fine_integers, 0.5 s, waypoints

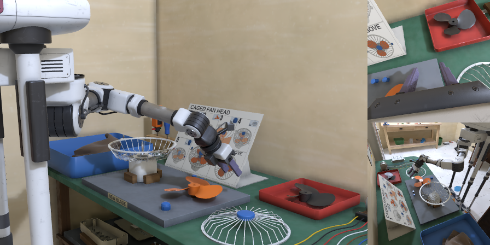R 801 -64 115, 65 -4 -76, -3 -100 2, 53. Base. Camera -232 -1105 530, 61 77 -17, 78 -62 0
80118,-6406,11515,29159,-403,10857,5272,0,0,0

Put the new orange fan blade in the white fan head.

70165,942,10745,29297,455,10869,5272,0,-1,0
